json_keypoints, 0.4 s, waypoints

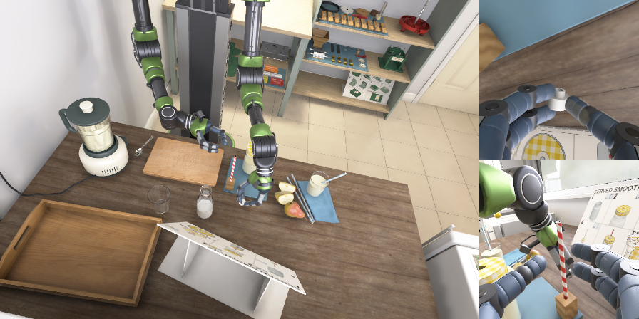R 501 204 185, 63 77 0, 77 -63 0, 25, tips 0 -22 146, 12 21 147, -12 21 147. L 635 337 54, 26 -37 -89, 55 82 -18, 9, tips 0 14 144, 12 -12 147, -12 -10 146. Base. Camera 1220 290 1010, -63 0 -78, -15 98 12
{"right": {"points": [425.4, 111.2, 184.6, 483.9, 218.4, 184.5, 518.9, 189.7, 184.6], "thumb": [0.0, -21.7, 145.6], "index": [11.5, 20.6, 146.7], "middle": [-11.5, 20.7, 146.6]}, "left": {"points": [604.4, 381.1, 161.3, 643.3, 348.4, 51.6, 627.6, 325.1, 56.7], "thumb": [0.0, 14.4, 144.2], "index": [11.5, -12.3, 146.6], "middle": [-11.5, -10.3, 145.7]}, "base": [0.0, 0.0, 0.000]}

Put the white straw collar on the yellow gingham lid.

{"right": {"points": [425.6, 111.2, 184.5, 484.0, 218.4, 184.4, 519.3, 189.5, 184.5], "thumb": [0.0, -22.0, 145.7], "index": [11.5, 20.7, 146.8], "middle": [-11.5, 21.1, 146.7]}, "left": {"points": [587.1, 394.7, 132.8, 647.1, 356.0, 35.8, 633.8, 340.6, 35.9], "thumb": [0.0, 3.6, 139.9], "index": [11.5, -0.9, 142.5], "middle": [-11.5, -4.2, 143.3]}, "base": [0.0, -0.1, 0.000]}
